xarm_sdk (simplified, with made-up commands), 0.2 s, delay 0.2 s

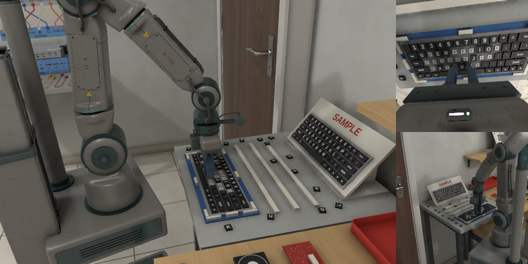R 309 -114 27, 0 0 -100, -26 -97 0, 22. Base. Camera -25 -799 518, 37 82 -44, 90 -43 -5
arm.set_servo_cartesian([309.0, -114.4, 26.8, -179.9, -0.2, -15.1])
arm.set_gripper_position(167)
base.move(0.0, 0.0, 0.0)

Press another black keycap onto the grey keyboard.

arm.set_servo_cartesian([307.3, -114.2, 31.2, -180.0, -0.2, -15.1])
